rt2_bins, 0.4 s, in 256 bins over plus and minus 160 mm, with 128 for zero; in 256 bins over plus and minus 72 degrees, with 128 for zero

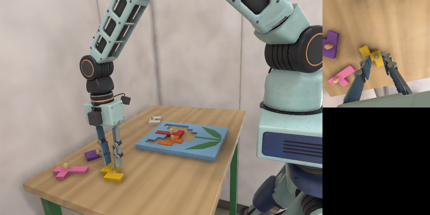R 499 199 870, 0 0 -100, -100 -3 0, 32. Base. Camera 80 633 1196, 46 -84 -29, -89 -45 -8

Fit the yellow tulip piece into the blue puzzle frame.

0 128 128 117 128 127 128 242 128 128 128
